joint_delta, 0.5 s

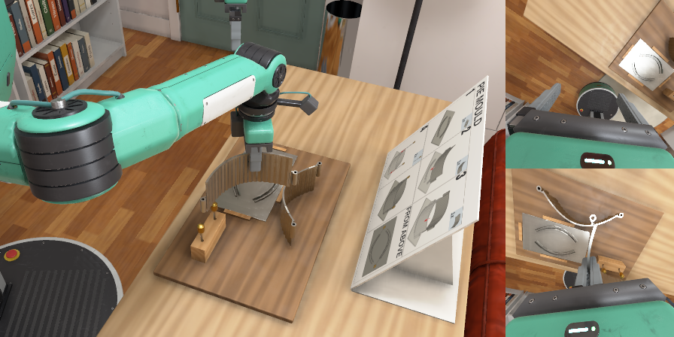R joints 106 30 -110 88 -75 78 -129, 650 -131 969, 0 0 -100, 4 -100 0, 3. L joints 100 40 -87 93 97 -100 54, 623 230 1049, 0 0 -100, 0 -100 0, 110. Torso joints 584. Camera 586 -865 1637, 6 73 -68, 100 -6 3

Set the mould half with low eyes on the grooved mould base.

R466362536441494504276497 L501499500499501499501500 T499
